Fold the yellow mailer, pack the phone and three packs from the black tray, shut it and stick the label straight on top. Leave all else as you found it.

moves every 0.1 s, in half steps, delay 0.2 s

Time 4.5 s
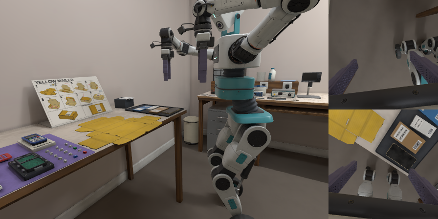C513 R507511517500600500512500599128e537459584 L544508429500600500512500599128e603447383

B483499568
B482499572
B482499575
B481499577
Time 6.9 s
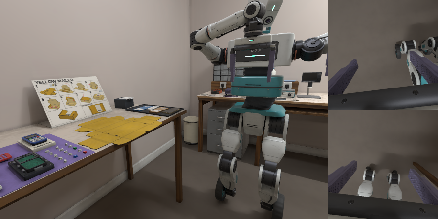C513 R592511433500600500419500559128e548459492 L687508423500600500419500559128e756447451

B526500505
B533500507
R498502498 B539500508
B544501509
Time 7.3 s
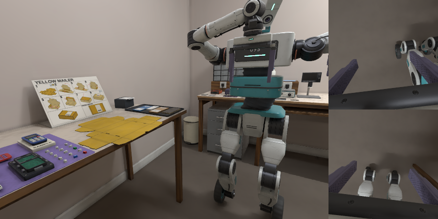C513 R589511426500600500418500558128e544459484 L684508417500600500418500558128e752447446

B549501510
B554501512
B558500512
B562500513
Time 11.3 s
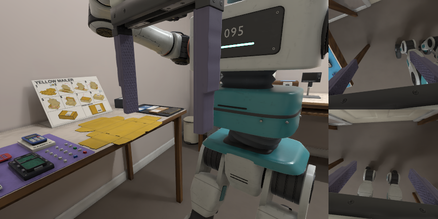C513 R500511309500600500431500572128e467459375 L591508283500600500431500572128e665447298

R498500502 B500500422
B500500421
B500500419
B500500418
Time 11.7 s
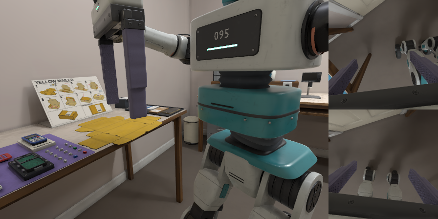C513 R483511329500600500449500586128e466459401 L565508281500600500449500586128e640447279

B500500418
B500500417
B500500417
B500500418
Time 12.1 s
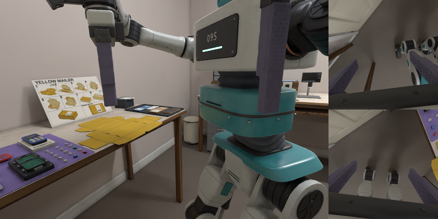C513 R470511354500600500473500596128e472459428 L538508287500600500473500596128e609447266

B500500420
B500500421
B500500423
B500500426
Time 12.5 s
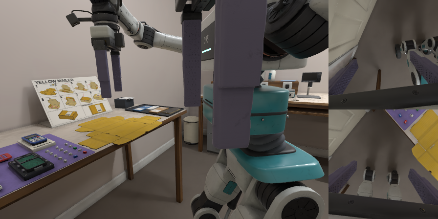C513 R464511382500600500498500600128e484459452 L512508299500600500498500600128e576447261

B500500429
B500500431
R500500498 B500500435
B500500439
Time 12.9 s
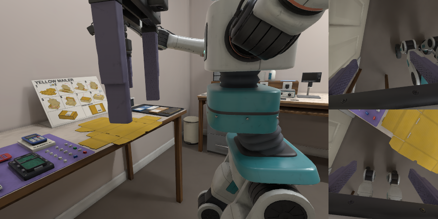C513 R465511407500600500522500598128e501459471 L493508316500600500522500598128e546447264

L502500500 B500500443
B500500448
B500500453
B500500458
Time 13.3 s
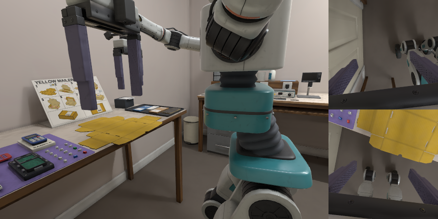C513 R470511428500600500540500592128e518459484 L480508333500600500540500592128e522447271

B500500463
B500500468
B500500474
R500500498 L500500498 B500500480
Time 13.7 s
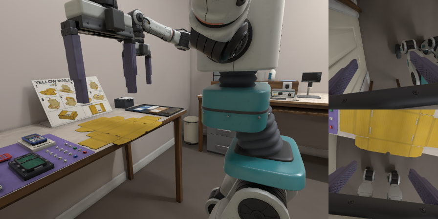C513 R476511441500600500552500585128e531459490 L473508346500600500552500585128e507447279

B500500486
B500500492
hold
hold
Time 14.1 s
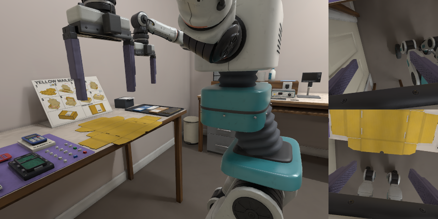C513 R479511448500600500557500582128e537459493 L470508353500600500557500582128e500447284

hold
L498500500
L493502504502502502500
L485504507505506505500
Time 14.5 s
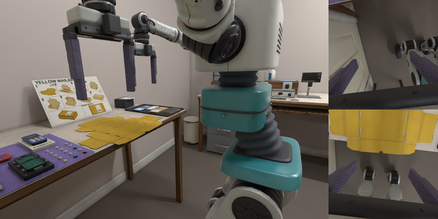C513 R479511448500600500558500582128e538459493 L470508353500600500558500582128e499447284

L474506512506508507500
L465508518508510511500
L454510524511514514500
L445512528514518518500
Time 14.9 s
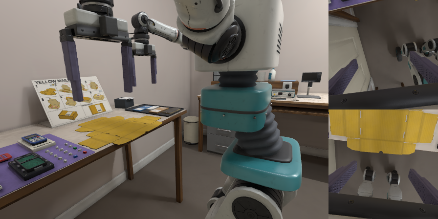C513 R479511448500600500558500582128e538459493 L467509355497600503561500579128e498449284

L435512530512520520500
L427510534513524524500
L420510539514528528500
L415508544513530534500
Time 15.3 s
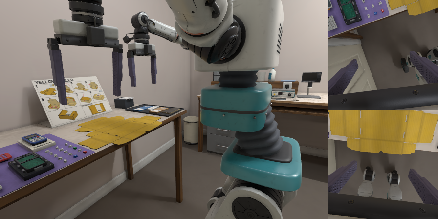C513 R479511448500600500558500582128e538459493 L455512360486598513571501571128e494455283

L410506549512534538500e478538503
L408502556509538543500e472550504
L406498560508540547500e471546510
L408496566505542552500e470544514
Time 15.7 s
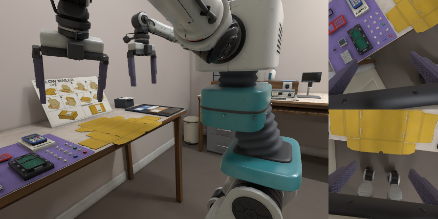C513 R479511448500600500558500582128e538459493 L436514370468590528584513552128e489463284

L413492573500544557500
L423488583496548560500
L433484592493552565500e465550526
L448478601490554571500e465544530
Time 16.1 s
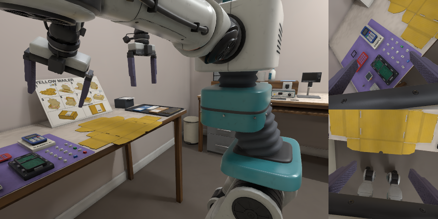C513 R479511448500600500558500582128e538460493 L416513385448573544586546524128e482474287

L468476611487554576500e465540536
L488474621484556581500e464544542
L513474630481558586500e462544553
L534472615478556592500e472534543
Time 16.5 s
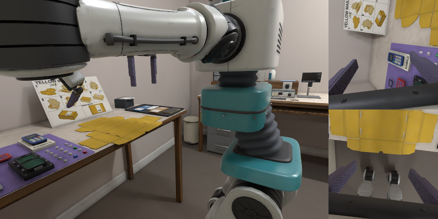C513 R479511448500600500558500582128e538460493 L404509407439547563553584489128e473485295

L547470578473552598500e490516519
L561478549470548600500e502506500
L577490535468548603500e507500492
L590508532468550603500
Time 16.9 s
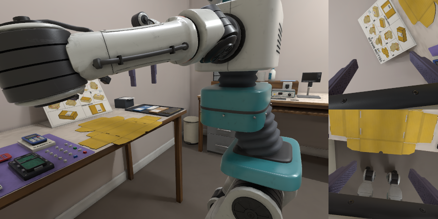C513 R479511448500600500558500582128e538459493 L410503431447520583478591464128e468492303

L602526528468552601500
L610544520469552596500
L613552513473554594500
L606542529480560590500
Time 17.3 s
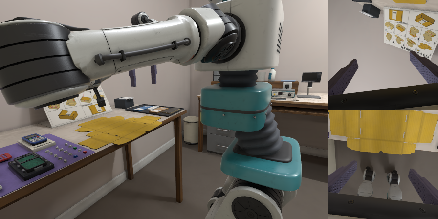C513 R479511448500600500558500582128e538459493 L430505438472509595411534470128e469492301

L594528550487566582500
L582534550484568579500
L569552535479564578500
L549566518477560576500e461482567
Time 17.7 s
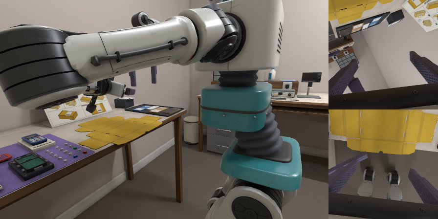C513 R479511448500600500558500582128e538459493 L453514445508517598408464514128e466493306

L524574505473556575500
L498574492470552572500
L476570483467546568500
L454560475464540565500e479456555
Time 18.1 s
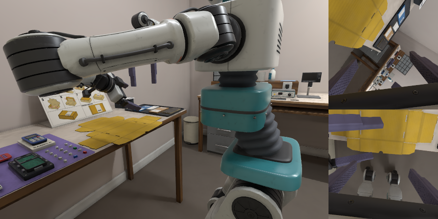C513 R479511448500600500558500582128e538459493 L464528450534547582460429557128e457491321

L437546470464536561500
L426530468465530556500
L422516467466524552500
L419504466469520547500
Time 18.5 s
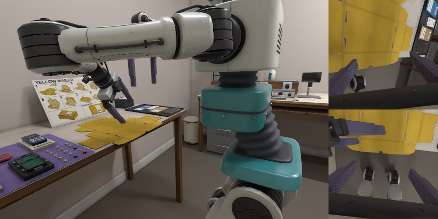C513 R479511448500600500558500582128e538460493 L455541444524580554518441579128e452483334

L424494467470516541500
L431486472473512536500
L440480476478508531500
L451480480483506524500
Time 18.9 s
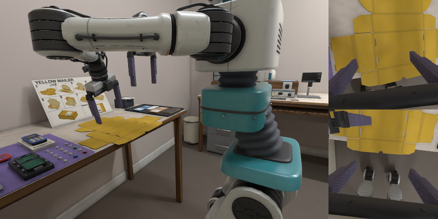C513 R479511448500600500558500582128e538459493 L437543437499595530547474584128e451475343

L462482485486504519500
L473488489488502513500
L487494495495502507500
L496498499
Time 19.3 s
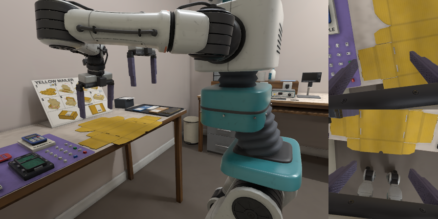C513 R479511448500600500558500582128e538460493 L426538432481597517555496583128e451470347

L500500498500500500500
hold
hold
hold
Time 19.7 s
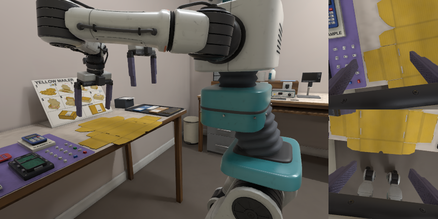C513 R479511448500600500558500582128e538460493 L424538431479597515556500583128e451469348

hold
L502500502
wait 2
R499504506500500500460
R494520542503500505460
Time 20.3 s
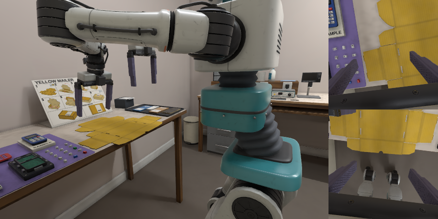C513 R479511448500600500558500582128e538460493 L424538431479597515556500583128e451469348

R488538580506498509460
R486546597506498511500
R484548597508500511500
R485548595509500512460
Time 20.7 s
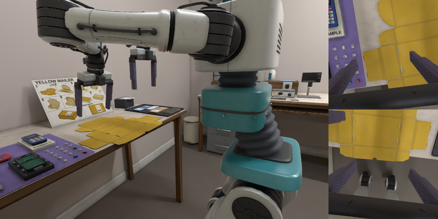C513 R478517460495600503557501582118e541462498 L424538431479597515556500583128e451469348

R486546597509498512460
R486546597508498511460
R486546597508498511460
R486546597509500512472
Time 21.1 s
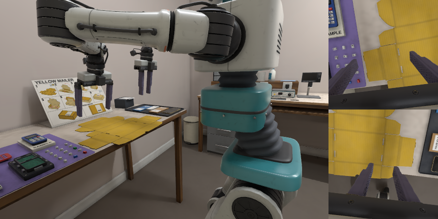C513 R474528482487599508556501583038e550468507 L424538431479597515556500583128e451469348

R486544589508500511500
R491526555506500507500
hold
R500498500
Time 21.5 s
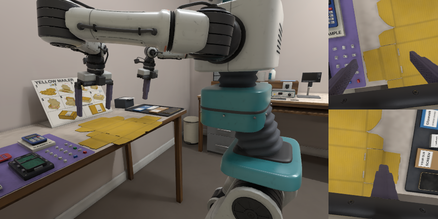C513 R471538501479597514556500583000e557474513 L424538432479597515556500583128e451469348

hold
R498506502 L496504501500500500460
R487530515502498502500 L479530498500500502460
R474556530503498505500 L462558496501498504460
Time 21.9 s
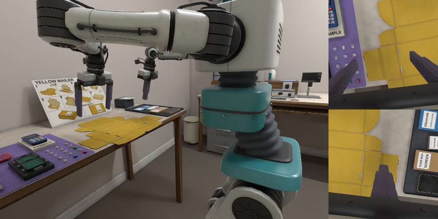C513 R471538502478597514556500583000e558475514 L424538431479597515556500583128e451469348

R467570536504500507500 L454570493503498504500
R467568538506500507500 L454568493503500505460
R467566538506498507500 L454566493503500505460
R469562535504498507500 L456562495503498505460
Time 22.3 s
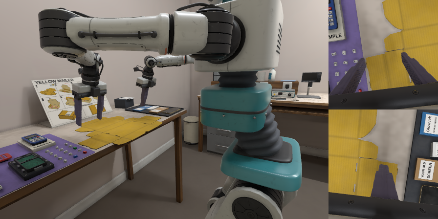C513 R465550509475595517555500583000e556480513 L416550430477596515555500583078e451474348

R482540522 L473538496503498504460e500514502
L491512498502500502470e500498498
hold
hold
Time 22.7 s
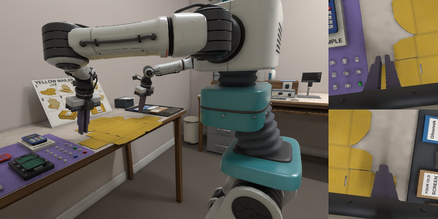C513 R460561515472594518554500584000e553486510 L408561429474595517554500584000e451480349

hold
hold
R500524500 L500524500
R500546500 L500546500
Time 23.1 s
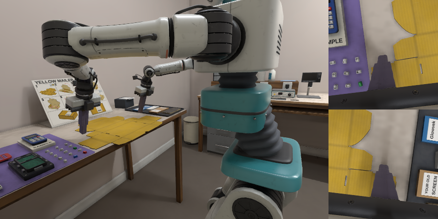C513 R460561515471594518554500584000e554487511 L408561429474595517555500584000e451480349

R500542500 L500542500
R500524500 L500524500
R500510500
hold
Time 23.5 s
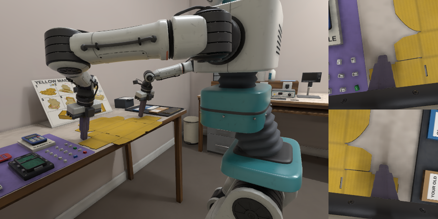C513 R460568515472594518555500584000e553490510 L408568429474595517555500584000e451483350

hold
R518506490497500496500 L519504492497500496500
R537504480496500493500 L537502482494500493500
R552504475494500489500 L550502475494500491500
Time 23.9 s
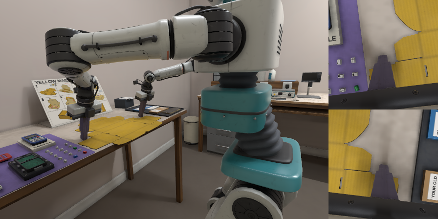C513 R460568515471594518555500584000e553490510 L409568429474595517555500584000e451483350

R554504474494500489500 L552502475494500491500
R552504477491500488500 L548502478494500491500
R550504475491500488500 L546502478494500489500
R543504479494500489500 L541502481494500491500
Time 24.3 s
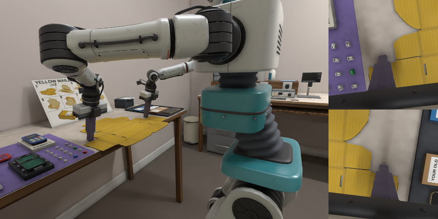C513 R471568509478596515554500584000e558489513 L419568424479597513554500584000e451482346

R536504484494500489500 L532502485494500493500
R517502492 L517500492
R502494498497500496540 L504492501
R496470489500500498540 L515466505
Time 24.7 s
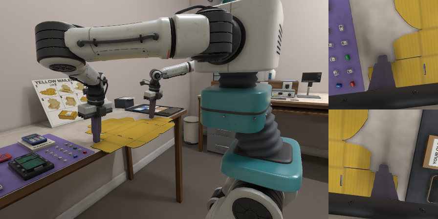C513 R479568506484598510554500584000e562489515 L427569421485598509555501584000e451481344

R488446474500500500540 L540446508
R485454450500500498540 L568460504500498498500
R484480432500498498540 L590486500
R480494424498498498540e467490478 L596500498
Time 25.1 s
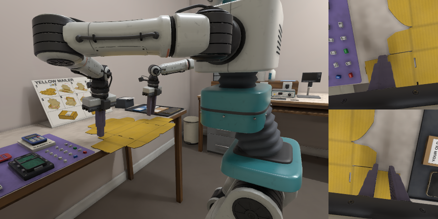C513 R478561501485598509554500584036e560486515 L433561422485598509554500584000e451478343

R482494424498498498526 L598502498500500498500
R482494424 L598502498499498496500
R482496424500498498500 L598502498497498496500
R482496424 L598500498
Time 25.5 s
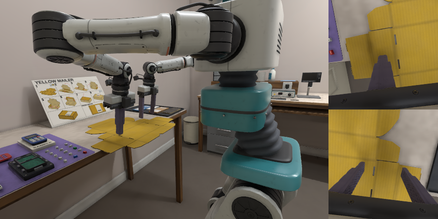C513 R474559484487599508553500585090e552484510 L455560421486599509554500584000e451477343

R483500426 L600500498e500498539
R488520441498498498500 L598500498499498496500e499500545
R492540461 L591500497e502502549
R494530481 L557502498e501502533
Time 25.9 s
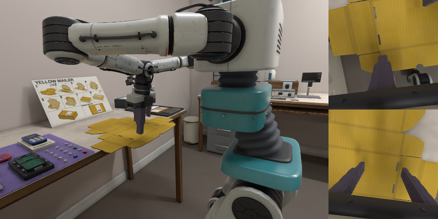C513 R470559468488599508552500585090e543484502 L477560421486599508553501585000e451477350

R498510492 Le502502510
hold
hold
hold
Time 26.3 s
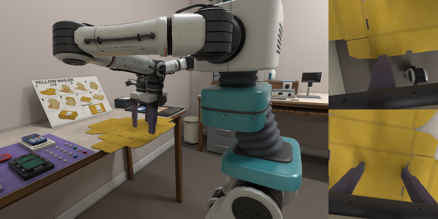C513 R469564464488599507552500585090e540487499 L487560420487599507552500585000e451478357

hold
R502512498 L527514501500500502500
R501522496 L547532500503500505500
R502524498 L534556505507500513500
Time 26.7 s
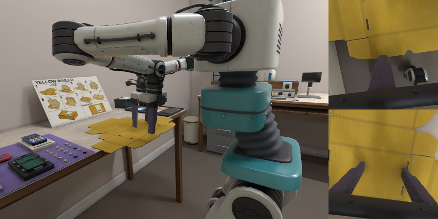C513 R469564464488599507552500585090e541487499 L487561421488599507552500585000e451478357

R500520500 L506570509512500520500
R500518500 L489558515515500523500
R500524500 L481532516515500523500
R500526500 L484498513509500514500
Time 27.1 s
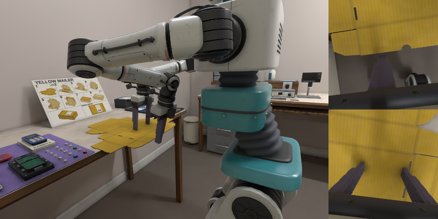C513 R470568464488599507552500585090e540489498 L493573422476596514552501585000e453486366

L489468508
L484450510
L471442516502500500500
L459440527508500498500
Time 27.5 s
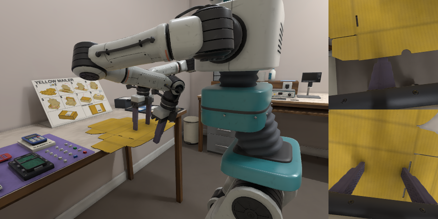C513 R470568464488599507552500585090e540489498 L490571424468593519552501585000e454488369

L450444533511500496500
L448458533514500491500
L449470531518500490500
L451486531519500492500
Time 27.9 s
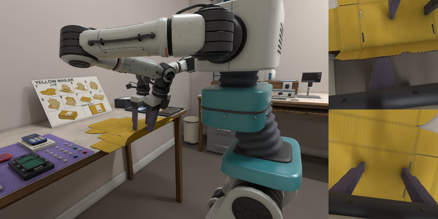C513 R469568464488599507553500585090e540489498 L483559429471593524552494585000e452479361

L453504528517500492500
L456518525515500493500
L461526520511500494500
L467530519
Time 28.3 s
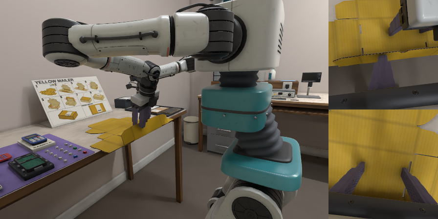C513 R469568464488599508553500585090e540489498 L474558434478591536551480583000e451479349

L471528516500498500500
L478520511
L480510504
L485480487
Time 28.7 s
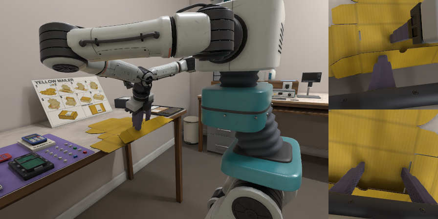C513 R469568464487599508553500585090e540489498 L469561437480590539551476582000e451482346

L483448467498498500540
L468440462495500497500
L451452469492502489500
L432482486487504484500e504472481
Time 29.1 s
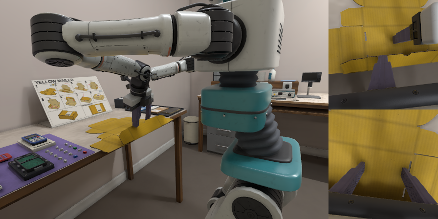C513 R469568464488599508553500585090e540489498 L467554433480590538551476583000e451479341

L417506503484506481500
L412518508484506481500
L412520508482504481500
L412522508482504483500
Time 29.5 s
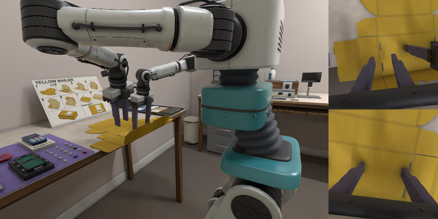C513 R469568464488599508553500585090e540489498 L451551430493596529551479583040e452473336

L416530509481504486500
L440552506477502497500
L466568505475502507500
L484548503483502508500
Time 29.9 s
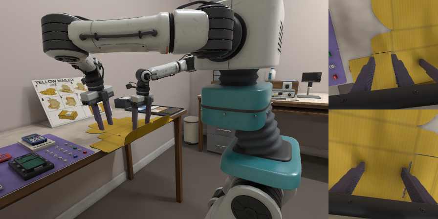C513 R469568464488599508553500585090e540489498 L433557432506599514551485585040e451476349

L492518502
L496504499
hold
hold
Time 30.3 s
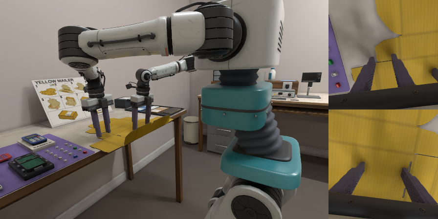C513 R469568464488599508553500585090e540489498 L431565432503600504553495585040e452480360

hold
L496504501
L495504503
L496504503
hold
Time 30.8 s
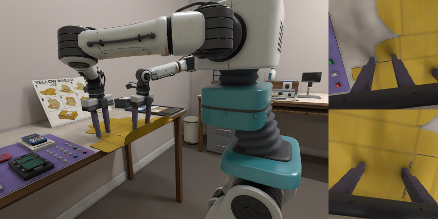C513 R469568464488599508553500585090e540489498 L431565432502600505552495585040e452480360

hold
L495510503
L493518506500502500500
L491520508
L491518506500502500500
